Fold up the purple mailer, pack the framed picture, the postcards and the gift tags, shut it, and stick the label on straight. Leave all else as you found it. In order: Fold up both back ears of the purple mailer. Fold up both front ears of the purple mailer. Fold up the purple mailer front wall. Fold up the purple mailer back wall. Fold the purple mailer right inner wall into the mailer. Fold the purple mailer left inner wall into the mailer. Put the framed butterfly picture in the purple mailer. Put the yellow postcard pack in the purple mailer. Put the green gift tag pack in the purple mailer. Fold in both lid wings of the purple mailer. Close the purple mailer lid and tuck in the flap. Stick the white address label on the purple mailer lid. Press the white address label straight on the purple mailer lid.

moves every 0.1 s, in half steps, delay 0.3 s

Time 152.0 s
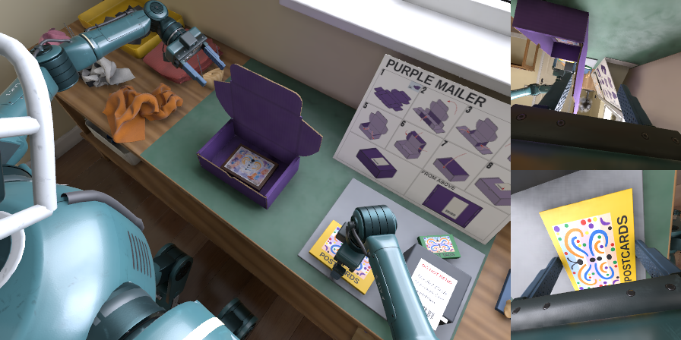C558 R548686301501600500435500424110e547619226 L467650417568550446562500578070e384612389

R500494500502500498490
R500478500500500500490
R500464502500500500500
R500460502
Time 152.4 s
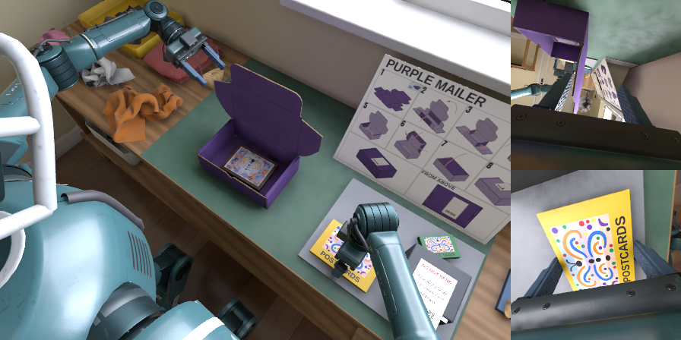C558 R548686301500600500435500424103e547620227 L467650417568550446562500578070e384612389

R498462500
R500464500
R500474500
R500488500
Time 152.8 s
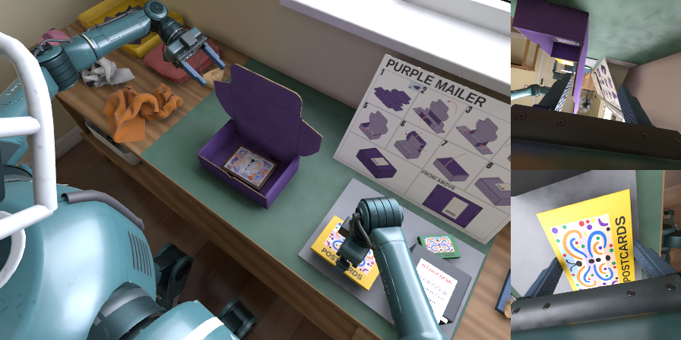C558 R548679302500600500435500424103e548618227 L467650417568550446562500578070e384612389

hold
hold
hold
hold
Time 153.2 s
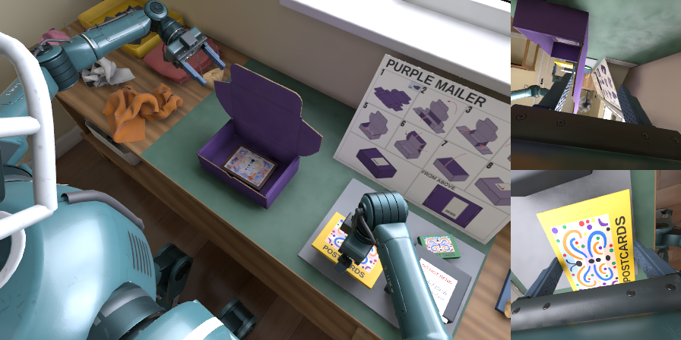C558 R548675302500600500435500424103e548616227 L467650417568550446562500578070e384612389

R492468505
R483438512
R467426532500498500500
R451440547500496500500
R438464565500496500500
R430486576500496500500
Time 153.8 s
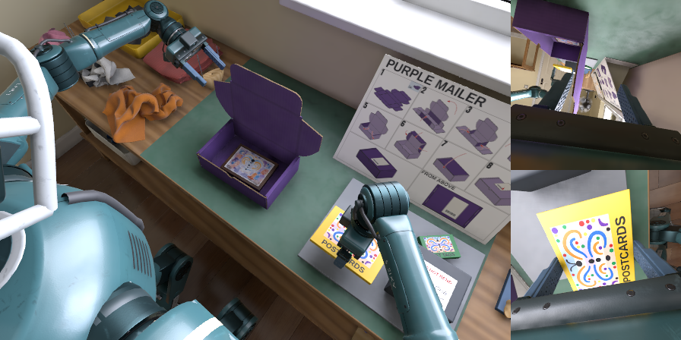C558 R545667303500600500435500424103e549615228 L467650417568550446562500578070e384612389

R428498578
R428500578500496500500
R426500580
R426500580502496500500
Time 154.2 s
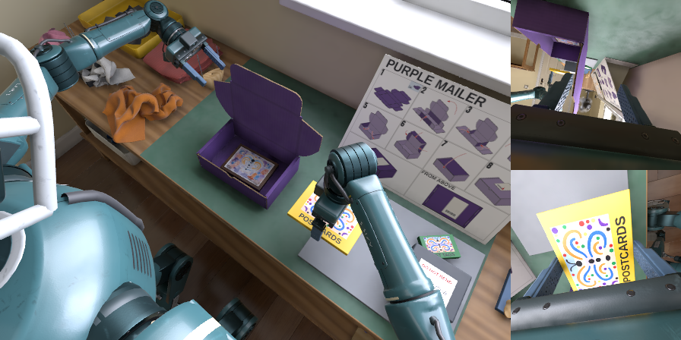C558 R531660320500600499437500422103e549616248 L467650417568550446562500578070e384612389

R426500580502496500500
R426502578500496500500
R428504578
R426504578502498500500
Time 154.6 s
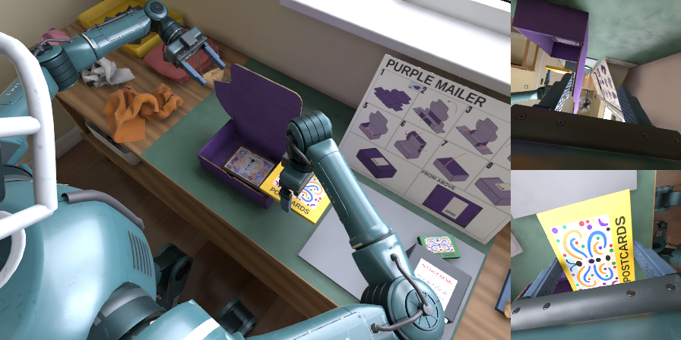C558 R515660337500600499440500420103e543618269 L467650417568550446562500578070e384612389

R426506576502498500500
R426510576
R435526569
R448542558
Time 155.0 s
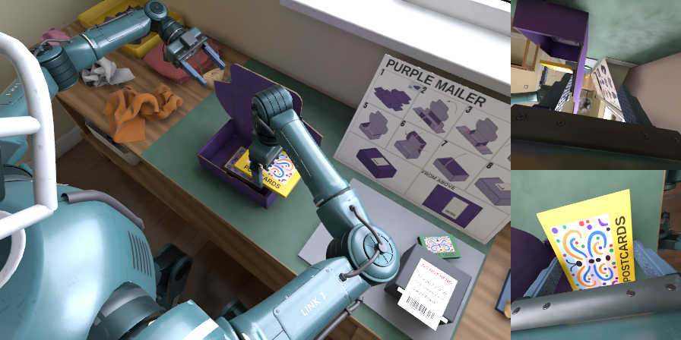C558 R500662353500600499441499419103e532618287 L467650417568550446562500578070e384612389

R472560535502498500500
R492570515
R504568502
R504554500
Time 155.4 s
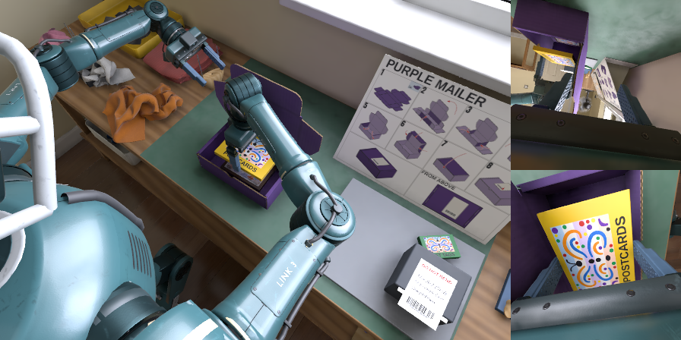C558 R489670365500600499441499419103e520620298 L467650417568550446562500578070e384612389

R502540500
R500530500
R500516498
R500506498
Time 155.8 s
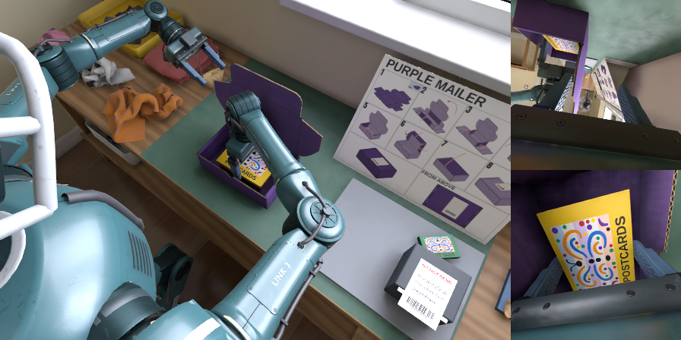C558 R489682366500600500441500419103e518625297 L467650417568550446562500578070e384612389

hold
hold
R500500500500500500510
hold
hold
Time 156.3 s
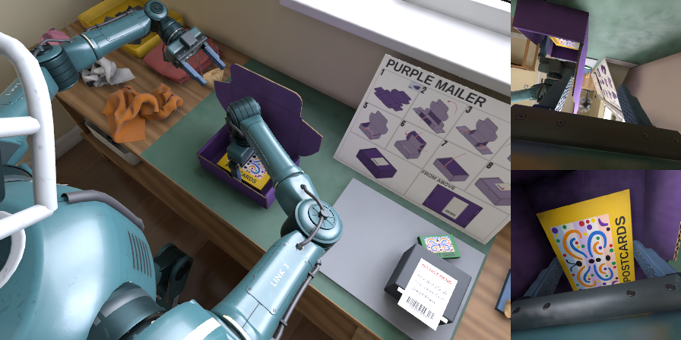C558 R489684365500600500442500419103e518626297 L467650417568550446562500578070e384612389

hold
R500496500
R500474500
R500446498
R505418493
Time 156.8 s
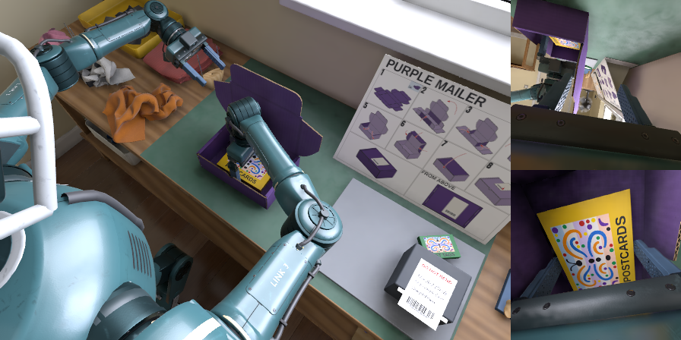C558 R489684365500600500442500419110e518626297 L467650417568550446562500578070e384612389

R516404484
R546424457498496500500
R577460430498492500500
R599484413498492500500e579504409
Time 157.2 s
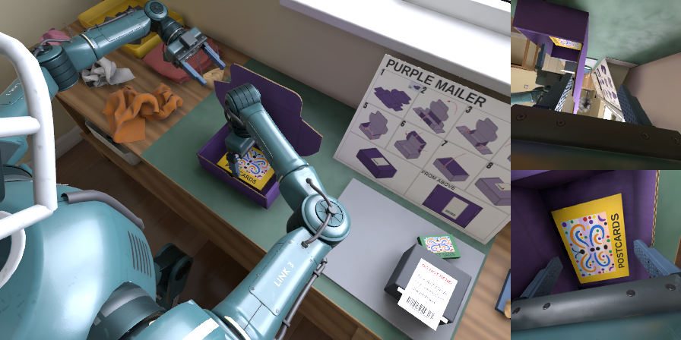C558 R490668364500600500442500419110e522619296 L467650417568550446562500578070e384612389

R601492409500492500500
R603496407498490500500
R603496411498490500466
R604496417498488500500
